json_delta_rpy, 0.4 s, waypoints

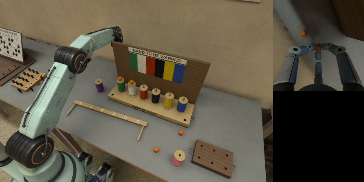R 639 -54 68, 1 -27 -96, -51 83 -24, 14, tips 0 -16 146, 13 7 146, -13 7 145. Base. Camera -62 -487 753, 59 31 -75, 43 -90 -4

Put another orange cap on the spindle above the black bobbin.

{"arm": {"position": {"x": -11.8, "y": 31.8, "z": 142.9}, "rotation": {"roll": 0.0, "pitch": -5.5, "yaw": 8.3}, "grip": 0.00, "thumb": {"thumb_x": 0.0, "thumb_y": 11.5, "thumb_z": -5.6}, "index": {"index_x": -16.7, "index_y": -8.8, "index_z": -10.0}, "middle": {"middle_x": 15.3, "middle_y": -8.2, "middle_z": -9.3}}, "base": {"forward": 0.1, "left": 0.0, "turn_left": 0.0}}
